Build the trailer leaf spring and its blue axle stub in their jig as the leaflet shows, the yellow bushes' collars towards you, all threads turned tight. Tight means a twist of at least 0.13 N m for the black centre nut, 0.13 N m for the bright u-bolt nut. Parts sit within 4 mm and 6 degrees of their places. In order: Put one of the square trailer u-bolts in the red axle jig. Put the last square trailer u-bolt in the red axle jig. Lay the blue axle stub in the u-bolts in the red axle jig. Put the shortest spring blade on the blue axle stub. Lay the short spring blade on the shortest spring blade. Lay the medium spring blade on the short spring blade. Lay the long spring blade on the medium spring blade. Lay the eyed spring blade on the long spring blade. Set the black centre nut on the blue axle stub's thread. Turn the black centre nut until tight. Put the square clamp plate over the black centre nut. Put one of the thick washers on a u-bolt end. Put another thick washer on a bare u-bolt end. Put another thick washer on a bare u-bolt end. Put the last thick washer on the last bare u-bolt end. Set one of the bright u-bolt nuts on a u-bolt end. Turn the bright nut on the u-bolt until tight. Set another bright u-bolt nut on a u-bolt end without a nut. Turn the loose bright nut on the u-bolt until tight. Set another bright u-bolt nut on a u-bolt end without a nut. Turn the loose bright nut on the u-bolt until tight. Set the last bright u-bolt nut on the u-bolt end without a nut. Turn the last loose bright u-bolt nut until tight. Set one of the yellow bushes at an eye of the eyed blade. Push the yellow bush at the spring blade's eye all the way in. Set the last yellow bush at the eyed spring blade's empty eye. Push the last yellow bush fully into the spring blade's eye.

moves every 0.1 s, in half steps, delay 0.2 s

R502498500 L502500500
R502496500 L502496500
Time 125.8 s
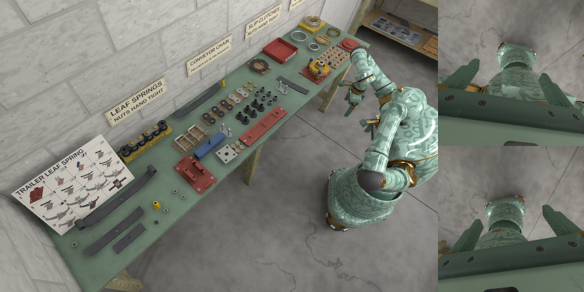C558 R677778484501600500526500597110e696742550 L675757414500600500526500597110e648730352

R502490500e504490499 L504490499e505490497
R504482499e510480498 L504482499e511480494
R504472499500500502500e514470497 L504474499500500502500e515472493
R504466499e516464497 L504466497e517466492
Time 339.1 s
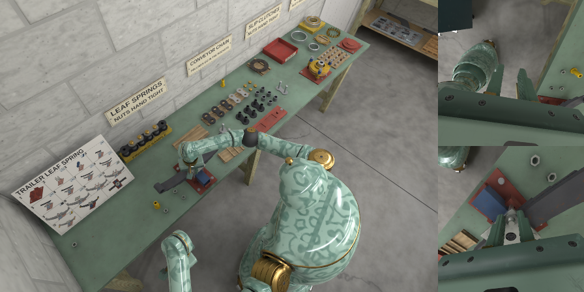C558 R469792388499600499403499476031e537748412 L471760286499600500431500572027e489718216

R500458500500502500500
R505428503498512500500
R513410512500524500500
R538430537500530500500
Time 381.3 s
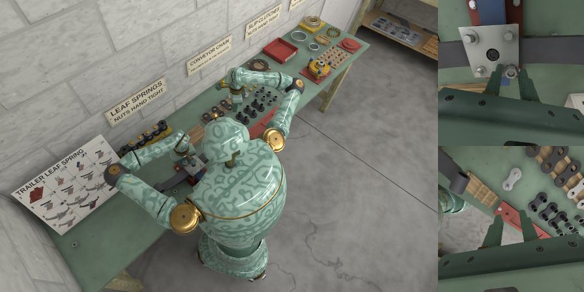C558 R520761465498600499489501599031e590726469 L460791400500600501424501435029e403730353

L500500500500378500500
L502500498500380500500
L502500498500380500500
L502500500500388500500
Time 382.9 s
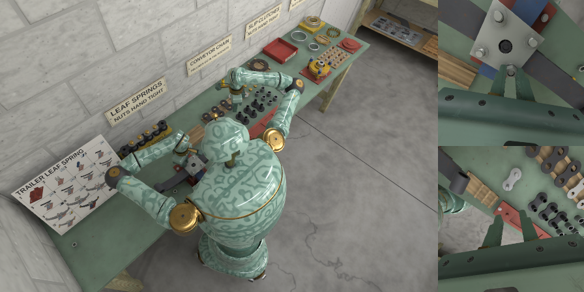C558 R520761465498600499489501599031e590726469 L460791400501600501439501420018e403731353

L500500498500620500500
L502500498500620500500
L502500498500620500500
L500500498500622500500
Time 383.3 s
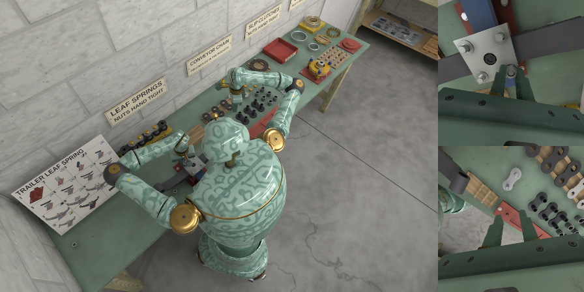C558 R520761465498600499489501599031e590726469 L460791400500600500400500495018e404725353

L500500498500622500500
L500500498500622500500
L500500498500620500500
L500500498500620498500
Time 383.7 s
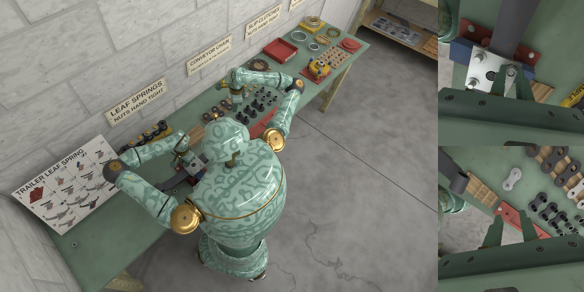C558 R520761465498600499489501599031e590726469 L460791400500600500432500574018e405720354

L500500498500622498500
L500500498500622500500
L502500498500620500500
L500500498500620500500
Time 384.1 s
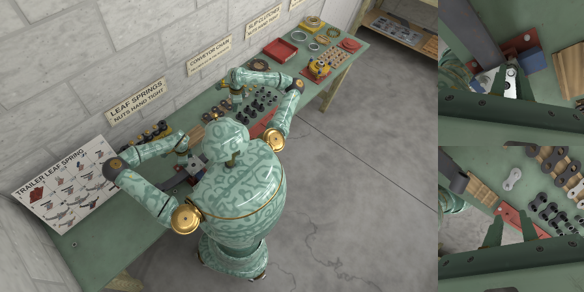C558 R520761465498600499489501599031e590726469 L460791400500600501513499599018e406716354

L500500498500622500500
L500500498500622500500
L500500498500622500500
L500500498500614500500
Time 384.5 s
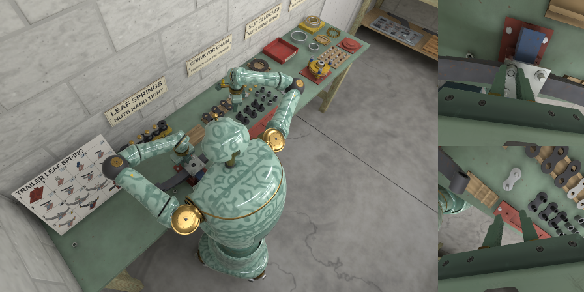C558 R520761465498600499489501599031e590726469 L460792400500600501584500554018e408713354

L500500500500572500500
L500500500500520500511
L500500498500456500500
L502498498500408500500
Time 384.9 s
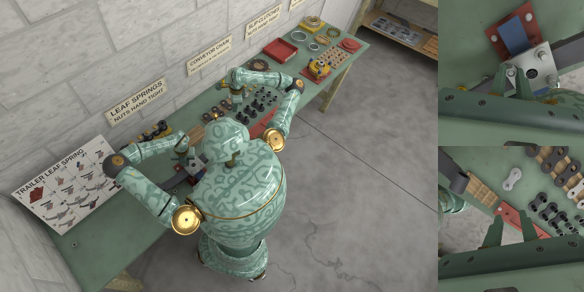C558 R520761465498600499489501599031e590726469 L460792400500600500600500505029e409711354

L502498500500384500500
L500500500500378500500
L500500500500378500500
L500498500500378500500
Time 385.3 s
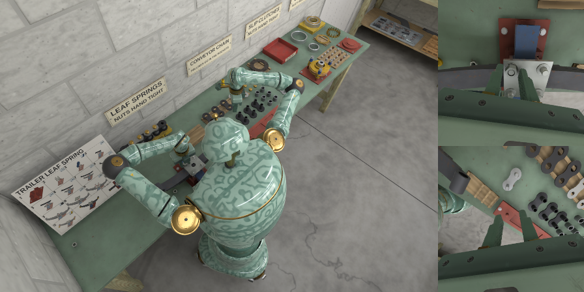C558 R520761465498600499489501599031e590726469 L460792400500600500570500571029e407713354

L500498500500380500500
L502500498500380500500
L500500498500380502500
L502500500500378502500
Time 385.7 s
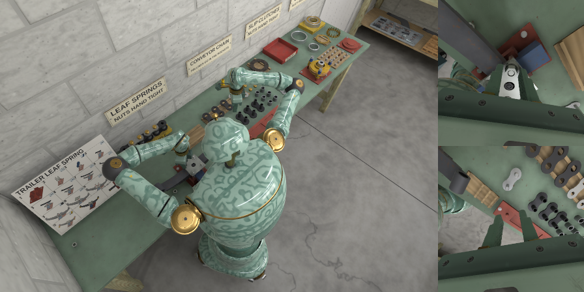C558 R520761465498600499489501599031e590726469 L460791400500600500491500600029e406717354

L500500500502378500500
L500500500502378500500
L500498498500380500500
L502500498500380500500
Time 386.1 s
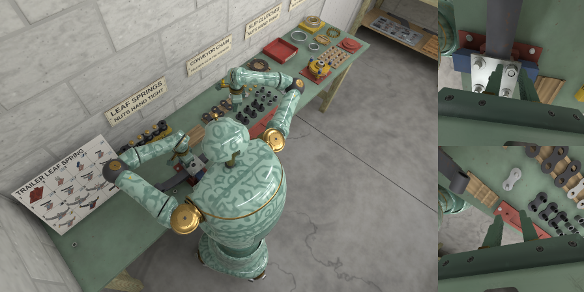C558 R520761465498600499489501599031e590726469 L460792400500600501418500557029e405722353

L502500500500380500500
L500500500500378500500
L500500500500378500500
L500500500500380502500
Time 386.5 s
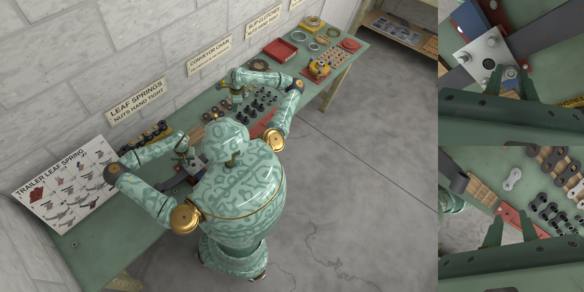C558 R520761465498600499489501599031e590726469 L460791400501600500404501473029e403727353

L502500498500380502500
L502498498500378500500
L500498500500378500500
L500500500500380500500
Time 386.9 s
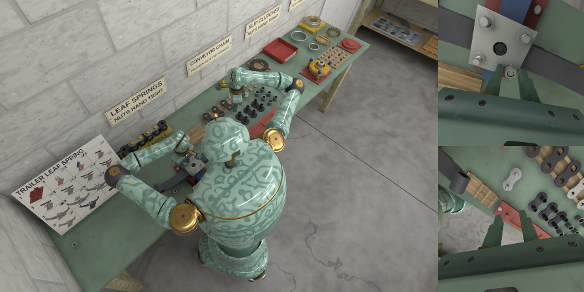C558 R520761465498600499489501599031e590726469 L460791400500600501459501409029e403733353

L500500500500380500500
L502500498500386500500
L500500498500426500500
hold
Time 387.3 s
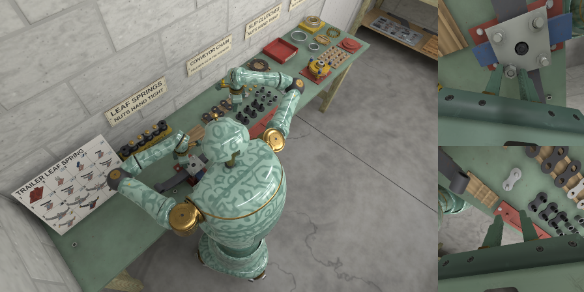C558 R520761465498600499489501599031e590726469 L460791400501600501542500409029e403740353

hold
hold
L502498500500550500471
L502498502500598500500
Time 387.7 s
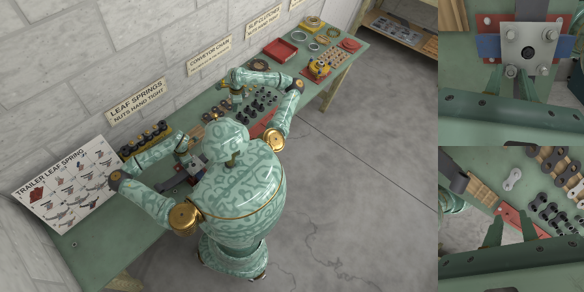C558 R520761465498600499489501599031e590726469 L460791400501600501553500415029e403741353

L502498500500620500500
L502498500500620500500
L502498500500620500500
L502498500500622500500
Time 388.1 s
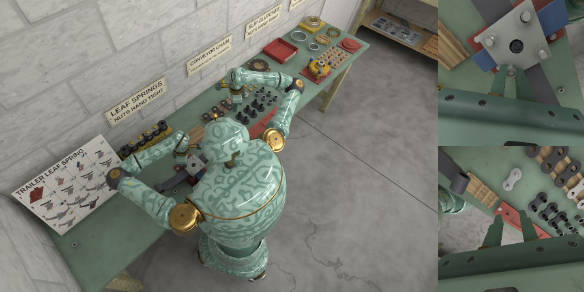C558 R520761465498600499489501599031e590726469 L460791400500600501479501402018e403734353

L502498500500622500500
L502498500500622500500
L502498500500622500500
L502498500500620498500
